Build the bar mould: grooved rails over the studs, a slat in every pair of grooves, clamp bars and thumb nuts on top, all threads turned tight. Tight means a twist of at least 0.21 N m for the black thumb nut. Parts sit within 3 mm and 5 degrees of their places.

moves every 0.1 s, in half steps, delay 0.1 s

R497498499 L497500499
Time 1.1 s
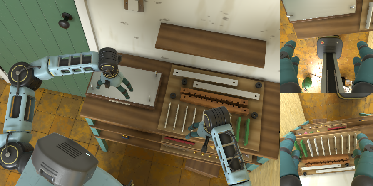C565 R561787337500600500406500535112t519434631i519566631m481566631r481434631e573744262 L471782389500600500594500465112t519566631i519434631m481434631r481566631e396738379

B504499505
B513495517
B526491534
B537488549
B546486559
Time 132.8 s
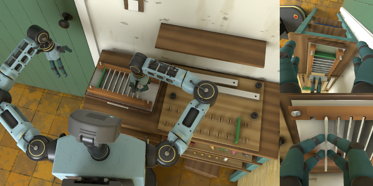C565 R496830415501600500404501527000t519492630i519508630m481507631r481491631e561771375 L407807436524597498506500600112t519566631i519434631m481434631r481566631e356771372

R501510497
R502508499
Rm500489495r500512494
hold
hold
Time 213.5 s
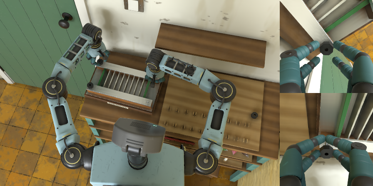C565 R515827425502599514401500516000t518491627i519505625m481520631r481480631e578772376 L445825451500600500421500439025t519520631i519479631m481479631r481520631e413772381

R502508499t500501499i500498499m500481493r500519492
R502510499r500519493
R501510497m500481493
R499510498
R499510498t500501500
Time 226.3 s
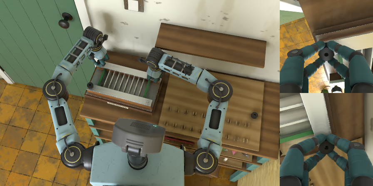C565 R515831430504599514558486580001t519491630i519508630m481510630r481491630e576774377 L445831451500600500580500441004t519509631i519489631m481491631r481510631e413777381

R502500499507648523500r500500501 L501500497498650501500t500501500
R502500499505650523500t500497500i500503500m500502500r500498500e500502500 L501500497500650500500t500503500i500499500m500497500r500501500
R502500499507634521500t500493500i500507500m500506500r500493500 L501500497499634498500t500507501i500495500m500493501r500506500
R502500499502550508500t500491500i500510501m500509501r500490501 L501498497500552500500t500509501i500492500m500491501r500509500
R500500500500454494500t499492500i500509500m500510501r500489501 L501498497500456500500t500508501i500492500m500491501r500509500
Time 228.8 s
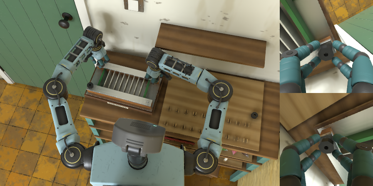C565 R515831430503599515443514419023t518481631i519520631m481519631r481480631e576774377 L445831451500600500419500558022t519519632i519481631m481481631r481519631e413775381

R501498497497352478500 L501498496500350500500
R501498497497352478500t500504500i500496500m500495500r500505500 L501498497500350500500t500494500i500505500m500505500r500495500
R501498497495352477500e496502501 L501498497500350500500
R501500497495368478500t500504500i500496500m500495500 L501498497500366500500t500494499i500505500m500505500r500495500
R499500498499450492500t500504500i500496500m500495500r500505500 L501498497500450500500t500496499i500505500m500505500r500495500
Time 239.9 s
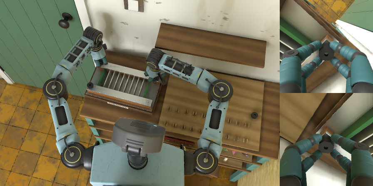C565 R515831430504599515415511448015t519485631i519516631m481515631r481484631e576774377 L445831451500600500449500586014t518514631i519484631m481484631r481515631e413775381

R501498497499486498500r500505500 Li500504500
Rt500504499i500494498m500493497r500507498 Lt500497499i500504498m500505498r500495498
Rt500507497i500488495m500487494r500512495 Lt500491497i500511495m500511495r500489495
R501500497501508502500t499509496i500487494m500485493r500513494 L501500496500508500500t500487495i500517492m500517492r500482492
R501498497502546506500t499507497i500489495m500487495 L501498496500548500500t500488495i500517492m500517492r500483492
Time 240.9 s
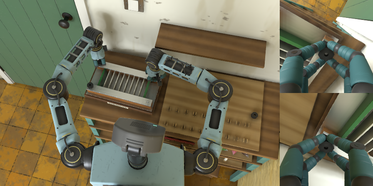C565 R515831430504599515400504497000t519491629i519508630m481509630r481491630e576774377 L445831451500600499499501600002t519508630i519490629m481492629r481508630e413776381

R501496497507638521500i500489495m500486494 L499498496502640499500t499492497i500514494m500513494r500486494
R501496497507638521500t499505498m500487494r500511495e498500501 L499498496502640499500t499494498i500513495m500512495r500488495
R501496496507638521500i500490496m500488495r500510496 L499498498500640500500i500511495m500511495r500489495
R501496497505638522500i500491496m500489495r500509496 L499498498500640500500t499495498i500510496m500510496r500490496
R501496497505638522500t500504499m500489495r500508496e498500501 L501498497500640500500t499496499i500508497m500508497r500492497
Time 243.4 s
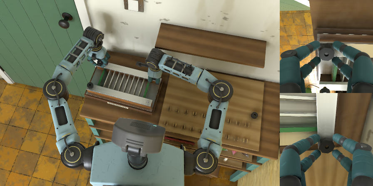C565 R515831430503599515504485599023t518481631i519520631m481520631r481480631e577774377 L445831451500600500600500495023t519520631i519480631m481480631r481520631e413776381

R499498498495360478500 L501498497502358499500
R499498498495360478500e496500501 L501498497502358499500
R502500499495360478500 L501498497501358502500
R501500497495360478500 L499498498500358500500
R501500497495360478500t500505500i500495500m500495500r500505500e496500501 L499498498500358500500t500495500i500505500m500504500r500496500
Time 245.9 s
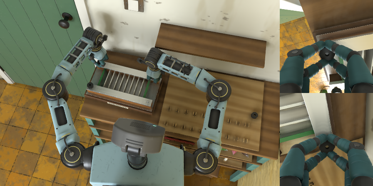C565 R515831430505599513538485592000t520496629i519510631m481506629r481493629e575774378 L445832451500600500592500461000t521505629i519491630m481496628r481508629e413777381

hold
Rt499501499i500492496m500496498r500505498 L501500497500522500500t498502501i500503499m500498502r500499500
Rt499500500i500494497m500498499r500503499 L503500497500562500500t498503501i500502499m500496502r500500501
Rt499499501i500496498m500500501r500501500 L503500497500598500500i500501499
Rt498498501i500497499m500501501r500500501 L503498497500618500500m500494503r500500499
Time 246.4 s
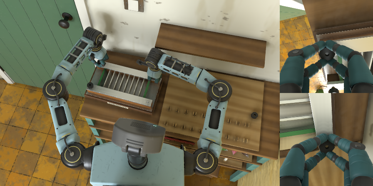C565 R516831430505599514536485592000t520495629i519510631m481506629r481492629e576774378 L445832451500600500587500451000t521505629i519490631m481497628r481509630e413777381

Ri500498499m500502501 L504498499500624500500t498504502i500503499r500499499
R501500497500500500500t498498501r500499501 L501498497500488500500t497505503r500499499
Lm500489504
hold
hold
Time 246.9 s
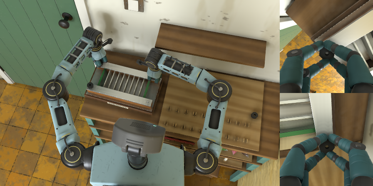C565 R515831430505599514537485592000t520495630i519511631m481507629r481491630e575774378 L445831451500600500567500425000t520503629i519489631m481498628r481511631e413777381

Lt499506502
Rt499498501 Li500502499
Rt499495501i500500499m500504501r500498500
Rt499490501i500505500m500509502r500493501
Rt499486501i500509500m500513502r500489501 Li500501500
R501498497t499486501i500509500m500514502r500490501
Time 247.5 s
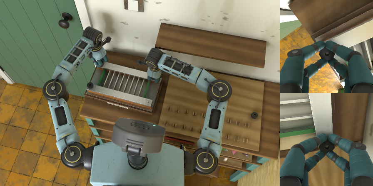C565 R516832430505599514537485592003t520493630i519512631m481507629r481490630e575774378 L445831451500600500571500430000t520506629i519490631m481495628r481510631e413777381

Rt499490501i500508500m500514502
Ri500504500
Rt500499500i500501500m500502500
Rt500501500m500499500
R501484497
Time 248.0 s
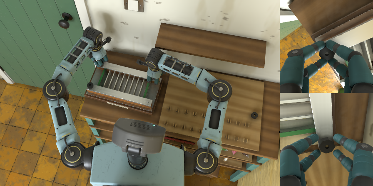C565 R516831429505599514536485592027t519478631i519521631m481522631r481480631e576774378 L445831451500600500571500430000t520506630i519490631m481495628r481510631e413777381

R501468496t500502500i500498500m500497500r500501500
R511452488502494499500t500503499i500495499m500495499r500506499
R527446479501488497500t500502500i500498500m500499500r500501500
R556452465501476496500
R585464456500464494500
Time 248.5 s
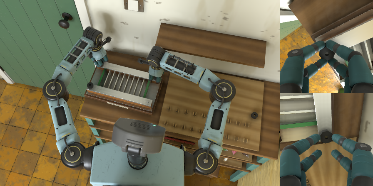C565 R520823427505599515530484594021t519481631i519518631m481519631r481482631e580770375 L445831451500600500571500430000t520506630i519490631m481495628r481510631e413777381

R609480448498454492500e601494447
R621494446496448493500e605502435
R626502447492446494500e601510428
R628508448491446492500e595518421
R629510450489448493500e586518416
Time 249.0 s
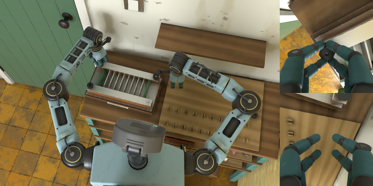C565 R542821417504599515497485599021t519481631i519519631m481519631r481481631e599770365 L445831451500600500571500430000t520506630i519490631m481495628r481510631e413778381

R629512450489448493500
R629514450489446493500
R629514450490446495500
R630514452492446494500
R630514452492448494500
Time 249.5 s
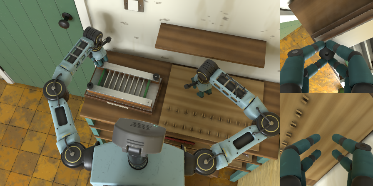C565 R570823407502599511458491591021t519481631i519519631m481519631r481481631e616775345 L445831451500600500571500430000t520506630i519490631m481495628r481510631e413777381

R628514453492446494500
R627514451490446495500
R629514450491446497500
R629516450491446497500
R629516450493446498500
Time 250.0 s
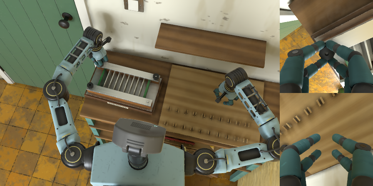C565 R597826397501600506426497567021t519481631i519519631m481519631r481481631e623780324 L445831451499600500571500430000t520506630i519489631m481495628r481510631e413777381

R627518451493446498500
R625522451493448498500
R624528454493450498500
R609540459493456498500
R588550466495464497500
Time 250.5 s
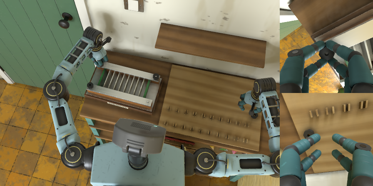C565 R624831387500600502406499534021t519481631i519519631m481519631r481481631e624782310 L445831451499600500571500430000t520506630i519489631m481495628r481510631e413778381

R556552478497476497500
R529548486499486498500
R511532494499494498500
hold
hold
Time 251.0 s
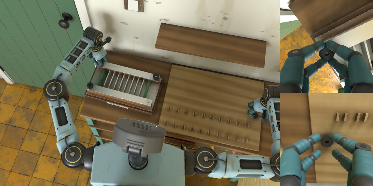C565 R634841384500600500402500520021t519481631i519519631m481519631r481481631e624783308 L445831451499600500571500430000t520506629i519489631m481495628r481510631e413778381

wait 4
R497498497
hold
hold
R497498499
hold
hold
R496508501 Lt499505501i500500499m500494502r500501500
R497518503 L499500496t499508502i500497500m500491503r500504501
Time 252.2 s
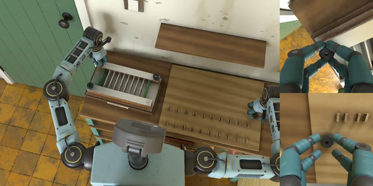C565 R634841383500600500402501520021t519481631i519519631m481519631r481481631e624783307 L445831451499600500571500430000t520506629i519489631m481495628r481510631e413778381

R497528503500498500500 L499486496t499512502i500492500m500487503r500508501
R498528501t500505500i500496500m500495500r500505500 L499468496500498500500t499512502i500491500m500485503r500509501
R497522499 L496450495500486500500t499510500i500492499m500486502r500507500
Rt500505500i500496500m500495500r500505500 L496442489500468500500t499504500i500496500
Rt500503500i500496500m500496500r500504500 L494446481502440499500m500497500
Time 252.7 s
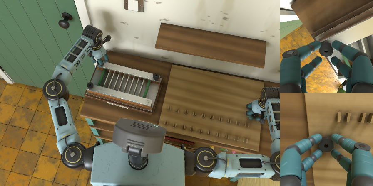C565 R634847384500600499402500520014t519486631i519516631m481515631r481485631e624783308 L445826451499600500574500433024t519520631i519480631m481480631r481519631e412775381

Rt500504499i500495499m500495498r500505498 L492456475500418500500m500501500
R497498499t500508497i500488496m500488495r500512495 L489470472500402500500m500501500
Rt500511495i500485493m500484493r500516493 L488482470500394500500i500501500
Rt500508497i500488495m500488495r500512495 L490488468500392500500
R497496499t500506497i500491496m500491496r500509496 L490492468500390500500
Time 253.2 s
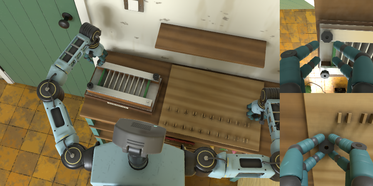C565 R634847384500600499402500519004t519490630i519510630m481510630r481491630e624783309 L443818445499600500600501491025t518521631i519479631m481479631r481520631e407772378

R497482499t499505498i500493497m500493497r500507497 L490492468499390498500
R491466499502498499500t499504499m500494498r500506498 L490494468499390498500
R471450501502490499500t499503499i500494498 L490496468500392500500
R446440503500480500500r500505498 L488496468500392500500e479490486
R414442507500468500500i500495498m500495498r500504498 L490496470500392500500
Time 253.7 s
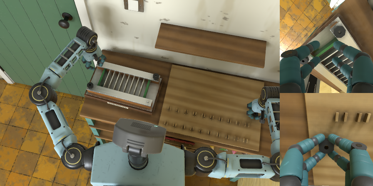C565 R631841384501600500401500516005t519490630i519511630m481510630r481491630e624783308 L442817439499600500575500567025t518521631i519480631m481479631r481520631e400771374

R392450509498458501500t500503499i500496498m500496498r500503499 L490496470499390498500
R373460511500452500500t500502499r500502499 L490496470499390498500
R367468511499448503500i500497499m500497499 L488496470500392500500
R365472512499448503500 L488496470500392500500
R365476512499446503500t499504499i500496499m500495499r500504499 L490496468500392500500
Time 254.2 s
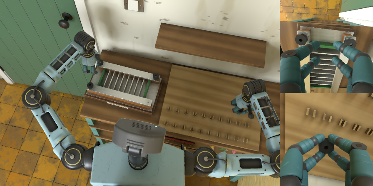C565 R610832386501600500401501488005t519489630i519510630m481511630r481490630e624782311 L440816433500600501510500599025t518521631i519480631m481479631r481520631e396770371

R363478510499446503500i500494498m500494498r500506498 L492496467499390498500
R363478510499446503500 L490496468499390498500e482492483
R363478510501448502500i500495498m500495498r500505498 L490496470499392498500
R363478510501448502500t500502499i500496499m500497499r500503499e475484594 L490496470497392499500
R363478510501448502500t500501499i500497499m500498499r500502499e469482600 L490498470498392501500
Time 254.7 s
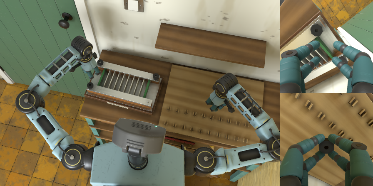C565 R578827390501600500415501448006t519490630i519511630m481511630r481490630e622780330 L438816426500600501429499570025t518521631i519480631m481479631r481520631e390769365

R365478512499446503500i500498499m500499499e458478606 L490500468498390501500
R365480512499446503500r500501500e447482609 L492504467500392500500
R365480512501446502500t499502499i500496498m500497498r500504498e436482609 L492510469499394498500
R363480510501448502500t499504498i500493497m500494497r500507497e429482605 L493524473499406498500
R363480510501448502500t499505498i500492496m500492497r500508496e419480600 L493538477499422498500
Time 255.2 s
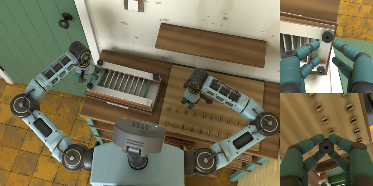C565 R549823392501600500442500419006t519489630i519511630m481511630r481489630e611776353 L436817420500600500400500497025t518521631i519480631m481479631r481520631e386769361

R363482510501448502500t500506498i500490496m500491497r500509496 L495546483500448500500
R363484510501446502500t500507497i500489495m500489496r500511495 L497544490500472500500
R365490510501448502500i500488495 L501528496500488500500
R370498508501448502500 L501514497
R389512508501456502500t499506498i500489495m500491496r500510496
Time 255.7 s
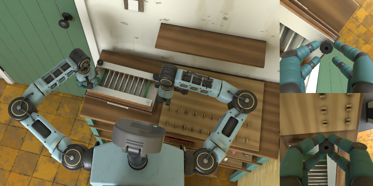C565 R520819395501600500477500403005t519490630i519511630m481510630r481490630e589773372 L435825417500600500406500466025t518521631i519480631m481479631r481520631e385772360

R411528505501466502500e426506536
R444538503501478502500
R471540501i500491496m500492497 L501498497
R491530499t500505498r500509496
Rm500493497
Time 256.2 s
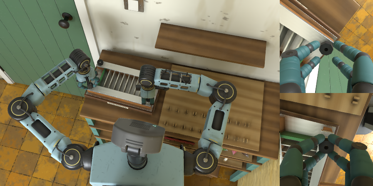C565 R506825396501600499496500400005t519490630i519511629m481510630r481490630e579775377 L435825417500600500406500466025t518521631i519480631m481479631r481520631e385772360

Ri500492497r500508497
R501500497501500502500m500494497
Rr500507497
Rt499504499i500493497m500494498
R502502499
